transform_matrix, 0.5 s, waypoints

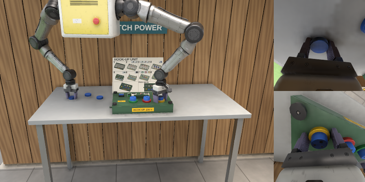R 93 -409 75, 0 0 -100, -73 68 0, 67. L 186 261 13, 0 0 -100, 4 -100 0, 49. Base. Camera -1295 -496 614, 93 16 -33, 17 -98 0
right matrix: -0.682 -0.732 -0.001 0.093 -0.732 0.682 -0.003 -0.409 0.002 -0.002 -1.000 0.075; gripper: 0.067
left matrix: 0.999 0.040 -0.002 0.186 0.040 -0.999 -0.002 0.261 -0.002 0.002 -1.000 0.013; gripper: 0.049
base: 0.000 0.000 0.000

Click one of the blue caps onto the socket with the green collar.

right matrix: -0.685 -0.728 0.001 0.093 -0.728 0.685 -0.005 -0.409 0.003 -0.004 -1.000 0.108
left matrix: 0.999 0.044 -0.002 0.186 0.044 -0.999 -0.002 0.261 -0.002 0.001 -1.000 0.044; gripper: 0.039
